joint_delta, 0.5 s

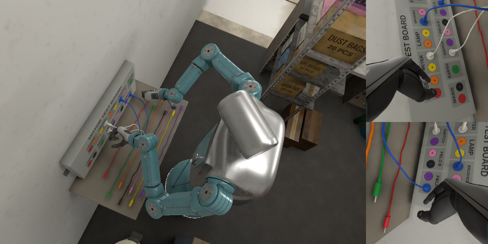R joints 76 44 -114 106 -3 -64 50, 531 -243 103, 50 -55 -67, 76 65 4, 12, tips 15 28 124, 15 65 125, 6 44 74. L joints 35 18 -42 115 -7 -85 -13, 533 144 226, 51 53 -67, -74 67 -4, 11, tips 16 -28 124, 15 -65 126, 6 -44 74. Torso joints 418. Base. Camera 224 421 1346, 3 -42 -91, -92 -37 14

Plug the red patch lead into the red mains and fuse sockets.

R454442554424591350567501t500500500i500501500m500500500 L447510552419389479620499t500500500i500500499m500500500 B500500500
